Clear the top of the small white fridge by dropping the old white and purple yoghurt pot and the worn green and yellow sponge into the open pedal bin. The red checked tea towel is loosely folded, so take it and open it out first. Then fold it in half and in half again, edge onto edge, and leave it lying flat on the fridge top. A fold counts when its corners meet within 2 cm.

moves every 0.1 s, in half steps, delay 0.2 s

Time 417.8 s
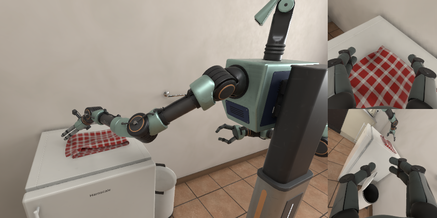C520 R586620482402512487482430569030t500476645i512523647m488523646e681597421 L378617474433561541541484590120t500569645i512433647m488432646e482576403

Re509538500 Le492528489
Re510540502 Le493528490
Re510540502 Le491528491
Re511540503 Le492528493
Re510542506 Le492528493
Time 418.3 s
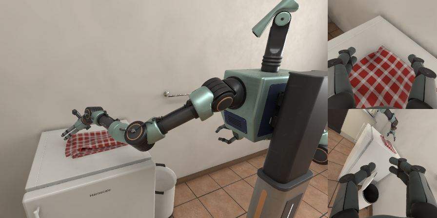C520 R586620481402512487482430569030t500476645i512523647m488523646e684607421 L378617474433561541541484590120t500569645i512433647m488432646e480584400

Re510542506 Le492528493
Re511540508 Le493526495
Re509538509 Le494524497
Re507534510 Le495522498
R503500501e506528508 Le496520500
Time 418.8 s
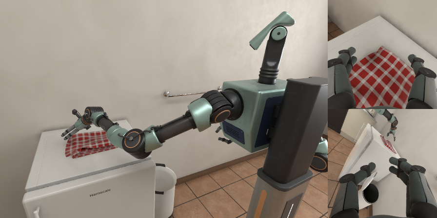C520 R586620481402512487482430569030t500476645i512523647m488523646e687618423 L378616474433561541541484590120t500569645i512433647m488432646e477591398

Re505524509 L504498498e497516499
Le497512499
R502500499
hold
hold
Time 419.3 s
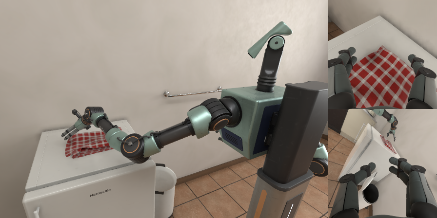C520 R586620482402512487482430569030t500476645i512523647m488523646e689623425 L378617474433561541541484590120t500569645i512433647m488432646e477594398

hold
hold
L505504534497506504500
L508508566493514508500
R503500501 L510510578492518511500
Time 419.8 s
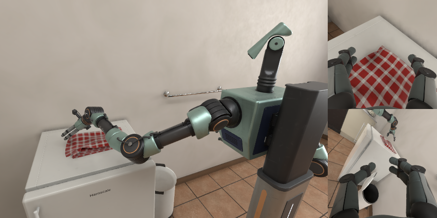C520 R586620481402512487482429569030t500476645i512523647m488523646e688623424 L378617476433561542542485589120t500569645i512433647m488432646e477595400

L509512568492518511500
L508514553494516510500
L507514542496516509500
L505518531495514507500
L505520522495512507500
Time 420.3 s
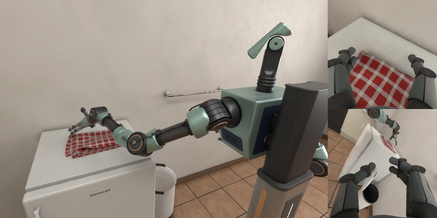C520 R586620482402512487482430569030t500476645i512523647m488523646e688623424 L380621493435558549557495582120t500569645i512433647m488432646e480599415

L502518512497508506500
L499516503
L499514498
L498510496
L496506497
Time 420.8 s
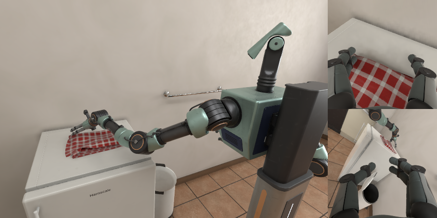C520 R586620482402512487483430569030t500476645i512523647m488523646e688623424 L380626496436557551562500579120t500569645i512433647m488432646e481600418

L495500498
L494498497
L493498495
L491498491500500500500
L491498491
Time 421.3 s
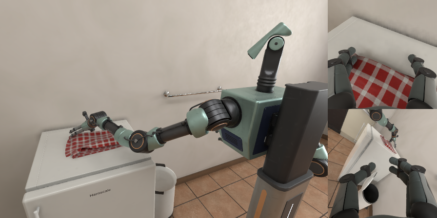C520 R586620482402512487482430569030t500476645i512523647m488523646e688623424 L378628496436557551562499579120t500569645i512433647m488432646e480599420

L495496496
hold
hold
hold
L497498499
L493498499
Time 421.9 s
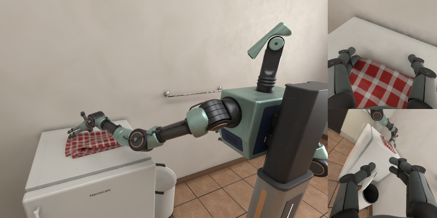C520 R586620482402512487483430569030t500476645i512523647m488523646e688623424 L376628495436557551562499579120t500569645i512433647m488432646e480598421

L490498498
L490498498
L492496498
L492498498
L491496496
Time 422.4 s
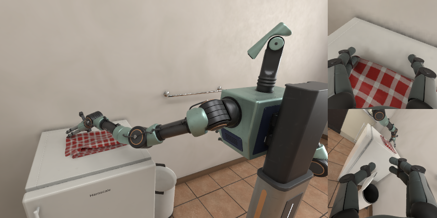C520 R586620482402512487483430569030t500476645i512523647m488523646e688623424 L374628495436557551562499579120t500569645i512433647m488432646e479596423

L492496498
hold
hold
hold
L509494500
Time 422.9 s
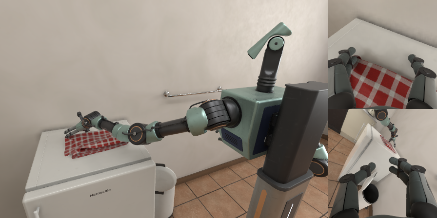C520 R586620482402512487482430569030t500476645i512523647m488523646e688623424 L371628495436557551562499579120t500569645i512433647m488432646e478593425

L515490503
L514488501
L512486501
L508482498
L504476495
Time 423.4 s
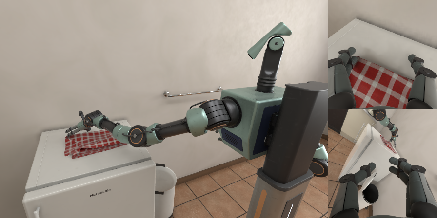C520 R586620482402512487482430569030t500476645i512523647m488523646e688623424 L374627495436557551562500579120t500569645i512433647m488432646e479595423

L502476495
L502480495
L503486496
hold
hold
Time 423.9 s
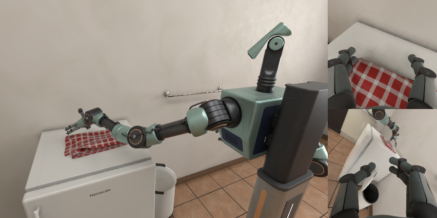C520 R586620482402512487482430569030t500476645i512523647m488523646e688623424 L374622494436557551562499579120t500569645i512433647m488432646e478595421

hold
L503498496499502503500t500492500i500509500m500509500
L503498494497502504500t500488500i500512500m500512500
L502496492496502505500t500489500i500512500m500512500
L500496491497502506500t500493500i500512500m500512500
L500496491495504507500t500495500i500512500m500512500
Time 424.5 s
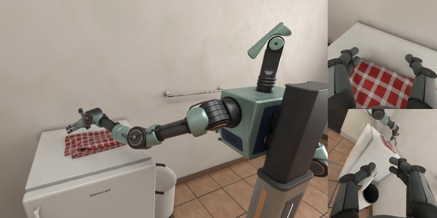C520 R586620482402512487482430569030t500476645i512523647m488523646e688623424 L374622493435557551563502578099t500559646i512443647m488443647e478595420

L502496492495504507500t500496500i500512500m500512500
L502496492496502505500t500494500i500512500m500512500
L500498491496502505500t500492500i500512500m500512500
L500498491497502506500t500491500i500512500m500512500
L500498491497502506500t500491500i500512500m500512500
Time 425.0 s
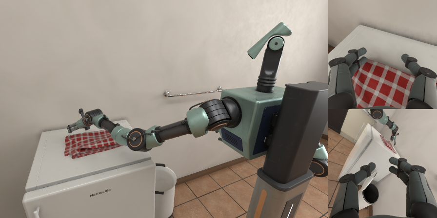C520 R586620482402512487482430569030t500476645i512523647m488523646e688623424 L373622491434556550564509576073t500551646i512460647m488460647e478596418

L500498491497502506500t500491500i500512500m500512500
L500498491496504505500t500491500i500512500m500512500
L501498488496504505500t500488500i500505500m500505500
L499496489497502506500t500488500i500505500m500505500
L499498489497502506500t500488500
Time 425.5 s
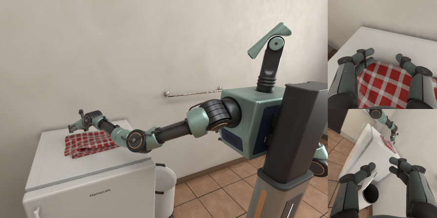C520 R586620482402512487482430569030t500476645i512523647m488523646e688623424 L373623489432554550566515574043t500537646i512476647m488476647e478597416

L499500489497502506500t500497499i500504499m500504499
L499498489496502505500t500487496i500511497m500512497
L499498489496502505500t500497499i500502500m500502500
L499498489497504506500t500486497i500508498m500508498
L499500489497504506500t500501502i500495502m500495502
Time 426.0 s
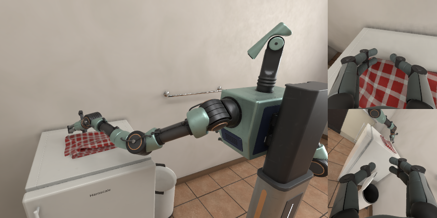C520 R586620482402512487482430569030t500476645i512523647m488523646e688623424 L371623486430552549566521572020t500522644i512484645m488484645e478597413

L500500491i500495501m500495501
hold
L502496499
hold
hold
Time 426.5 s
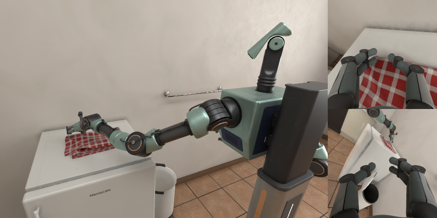C520 R586620482402512487483430569030t500476645i512523647m488523646e688623424 L371624485430551549567523571026t500522646i512479647m488479646e478598412

R504502498e501510502 Le498506501
R502510499e501516502 L502494499e497512499
R502518499e501524502 Le496516497
R502524499e500528500 Le496520497
R504532498e501534502 Le495524498
R502536499e501538502 Le495526498
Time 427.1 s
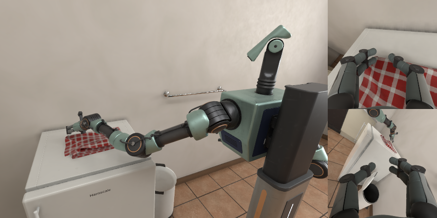C520 R586623482402512487482430569030t500476645i512523647m488523646e689628425 L371623485430551549567523571026t500522646i512479647m488479646e478601412

R503538501e501540502 Le495528498
R503538501e500540500 Le495528498
R502536499e500538500 Le494526501
R504534498e498536501 Le495526503
R502528499e500532500 L504498498e496522502
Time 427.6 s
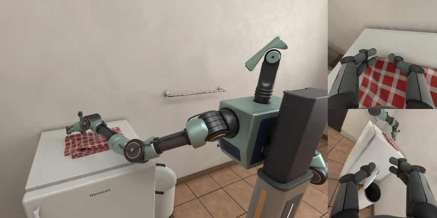C520 R586632482402512487483430569030t500476645i512523647m488523646e689636425 L371623485430551549567523571026t500522646i512479647m488479646e476607411

R502522499e500524500 Le496518502
R502514499e498516501
hold
hold
hold
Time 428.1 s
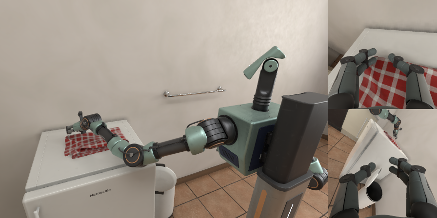C520 R586640482402512487482430569030t500476645i512523647m488523646e689644425 L371623485430551549567523571026t500522646i512479647m488479646e475612411

L501502502497508504500
L499504503497518506500
L498504501498522508500
L498504501498522508500
L501506502498522508500
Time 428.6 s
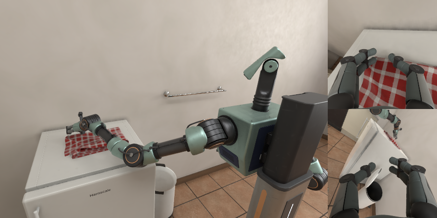C520 R586640482402512487482430569030t500476645i512523647m488523646e688643425 L370624485433550554572527565026t500522646i512479647m488479646e475611410

L500506500498522508500
L500506500498522508500
L500504500498522508500
L502504499497514506500
L502506499
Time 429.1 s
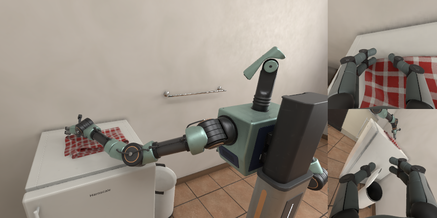C520 R586640482402512487483430569030t500476645i512523647m488523646e688643425 L370627486441547566581533549026t500522646i512479647m488479646e474609411

L502508499
L502508499499500503500
L504508498
L504508500499500503500
L504508500
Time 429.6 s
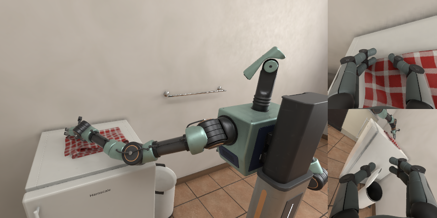C520 R586640482402512487482430569030t500476645i512523647m488523646e688643425 L370629486443546567582537544026t500522646i512479647m488479646e474610411

L503508501497500504500
L502508499
L502510499
hold
hold
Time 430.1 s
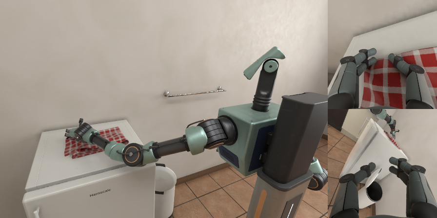C520 R586640482402512487482430569030t500476645i512523647m488523646e688643425 L370632486442546567581539544026t500522646i512479647m488479646e475611411

hold
L502498499t500504500i500496500m500496500
L502500499502500499500t500512499i500490500m500490500
L502500499502500495500t500513499
L501498497504500491500t500512499
L498500496504500491500t500510500
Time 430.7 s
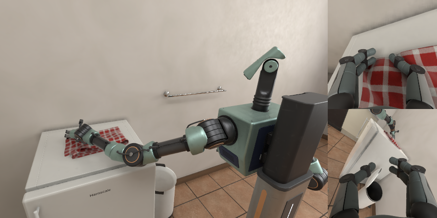C520 R586640482402512487483430569030t500476645i512523647m488523646e688643425 L370633486442546567581538544036t500527645i512474647m488474647e475610412

L498500496503500494500
L498500496503500494500t500504501i500501500m500501500
L498500496503500494500t500495500i500505499m500505499
L499500498503500494500t500486498i500511498m500511498
L499500498502500495500t500478495i500516496m500516496
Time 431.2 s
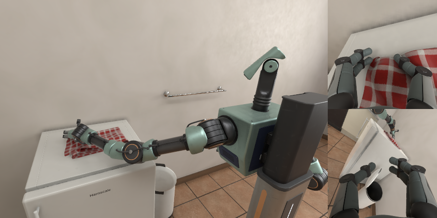C520 R586640482402512487483430569030t500476645i512523647m488523646e688643425 L369633485445547569584530546049t500535644i512470647m488470647e474607414

Lt500484496i500512497m500512497
L501494497t500493499i500506499m500506499
Lt500501502i500501501m500502501
Lt500504503i500499502m500499502
Lt500504503
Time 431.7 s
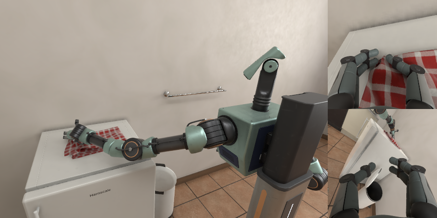C520 R586640482402512487483430569030t500476645i512523647m488523646e688643425 L368633485447548570585527546015t500516641i512484643m488484643e473606415

hold
Li500500501m500500501
Li500499501m500500501
Lt500501501m500499501
L502486499
L504474498
L504460495
L505456493
L506466494t500506500i500491500m500491500
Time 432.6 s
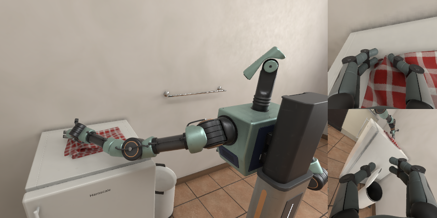C520 R586640482402512487483430569030t500476645i512523647m488523646e688643425 L368630485447549569585527546022t500521645i512483646m488482646e473605414

Lt500511500i500487500m500487500
hold
Lt500506500
hold
L509500504502500495500
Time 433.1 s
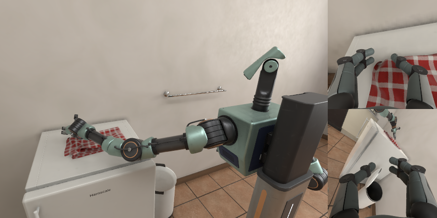C520 R586640482402512487482430569030t500476645i512523647m488523646e688643425 L369625484447549570585527546043t500531645i512471646m488471646e473605413

L518506508502502490500
L522510511502504487500
L522510511504504486500
L515514508503502489500
L508518502
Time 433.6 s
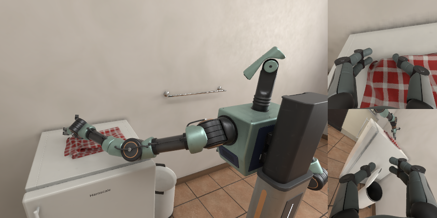C520 R586640482402512487482430569030t500476645i512523647m488523646e688643425 L372627486452551571587520545045t500532645i512470646m488469646e473605413

L504518500
L504516498
L502510499
L502506499
L503504501
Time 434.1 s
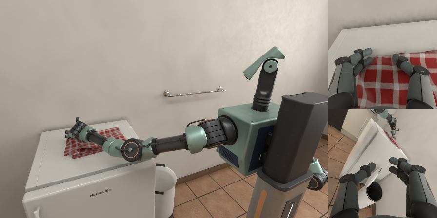C520 R586640482402512487482430569030t500476645i512523647m488523646e688643425 L373632487454552572588516544045t500532645i512470646m488469646e473606414

L504504498
hold
hold
hold
Li500483500m500483500
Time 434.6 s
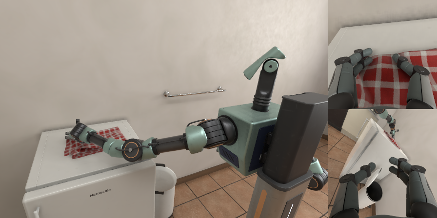C520 R586640482402512487482430569030t500476645i512523647m488523646e688643424 L373633487454552572588516545045t500532645i512470646m488469646e473606414

Li500476500m500476500
Li500477500m500477500
Li500484500m500483500
Li500489500m500489500
Li500490500m500494500
hold
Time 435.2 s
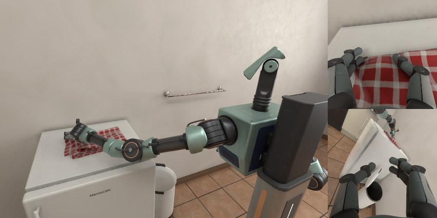C520 R586640482402512487483430569030t500476645i512523647m488523646e688643425 L373633487454552572588516545071t500532645i512444647m488443647e473606414

hold
hold
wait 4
L503494501
Re499492498 L503490501e500490504
R502500499 L502486499e500486504
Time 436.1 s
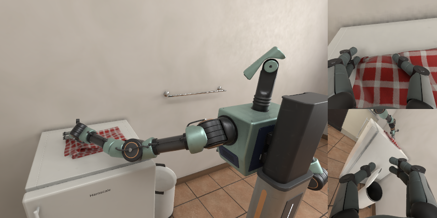C520 R586640482402512487483430569030t500476645i512523647m488523646e688643425 L373633486454552572588516545077t500532645i512436647m488440647e473606414

Re494482494 L502480499e500482504
Re494480494 L504476498e499480503
Re500504500 L504500498e500502500
hold
L503508501
